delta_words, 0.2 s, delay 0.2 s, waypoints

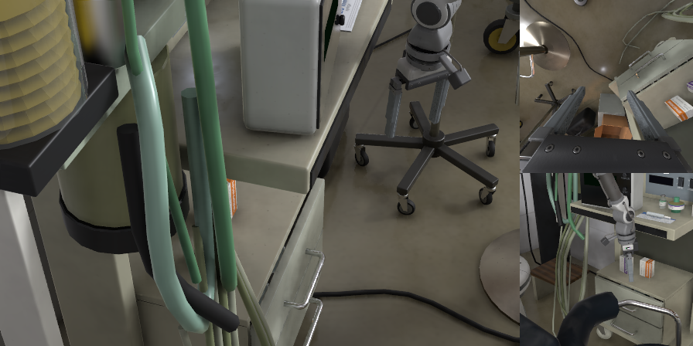R 246 864 1167, -4 100 8, -90 0 -43, 80. Camera 1058, -1 64 77, 100 2 0

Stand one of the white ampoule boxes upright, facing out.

R left 26 up 38 near 49 tipaway 15 ccw 17 tipleft 10
